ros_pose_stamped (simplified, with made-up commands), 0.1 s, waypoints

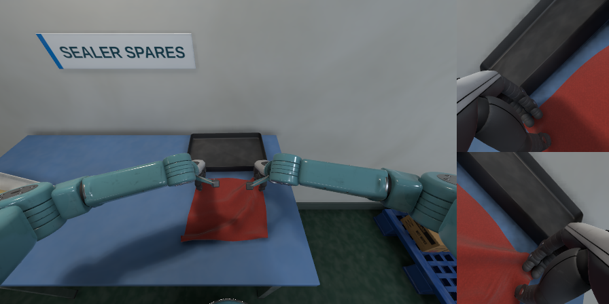R 507 -111 817, -5 0 -100, 99 11 -5, 20, tips 15 30 124, 22 65 126, 4 66 126. L 509 100 817, -5 -1 -100, -100 2 5, 21, tips 15 -30 124, 21 -66 126, 4 -65 126. Base. Head 0 46. Camera 154 0 1346, 70 0 -72, 0 -100 0
right_pose: {position: {x: 0.5066, y: -0.1112, z: 0.8171}, orientation: {x: -0.667, y: -0.744, z: 0.019, w: 0.018}}
right_gripper: {position: 0.0202}
right_thumb: {thumb_x: 0.0150, thumb_y: 0.0302, thumb_z: 0.1245}
right_index: {index_x: 0.0217, index_y: 0.0651, index_z: 0.1265}
right_middle: {middle_x: 0.0043, middle_y: 0.0656, middle_z: 0.1262}
left_pose: {position: {x: 0.5088, y: 0.0995, z: 0.8165}, orientation: {x: 0.701, y: -0.713, z: -0.015, w: 0.020}}
left_gripper: {position: 0.0208}
left_thumb: {thumb_x: 0.0148, thumb_y: -0.0299, thumb_z: 0.1242}
left_index: {index_x: 0.0212, index_y: -0.0661, index_z: 0.1257}
left_middle: {middle_x: 0.0041, middle_y: -0.0653, middle_z: 0.1256}
base: {forward: 0.0000, left: 0.0000, turn_left: 0.000}
head: {pan: 0.001, tilt: 0.802}

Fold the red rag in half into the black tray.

right_pose: {position: {x: 0.5072, y: -0.1114, z: 0.8147}, orientation: {x: -0.672, y: -0.740, z: 0.021, w: 0.019}}
right_gripper: {position: 0.0230}
right_thumb: {thumb_x: 0.0149, thumb_y: 0.0299, thumb_z: 0.1240}
right_index: {index_x: 0.0216, index_y: 0.0699, index_z: 0.1267}
right_middle: {middle_x: 0.0035, middle_y: 0.0649, middle_z: 0.1261}
left_pose: {position: {x: 0.5105, y: 0.1004, z: 0.8145}, orientation: {x: 0.699, y: -0.715, z: -0.019, w: 0.022}}
left_gripper: {position: 0.0231}
left_thumb: {thumb_x: 0.0146, thumb_y: -0.0300, thumb_z: 0.1239}
left_index: {index_x: 0.0212, index_y: -0.0681, index_z: 0.1257}
left_middle: {middle_x: 0.0041, middle_y: -0.0668, middle_z: 0.1261}
base: {forward: 0.0000, left: -0.0005, turn_left: 0.000}
head: {pan: 0.017, tilt: 0.806}
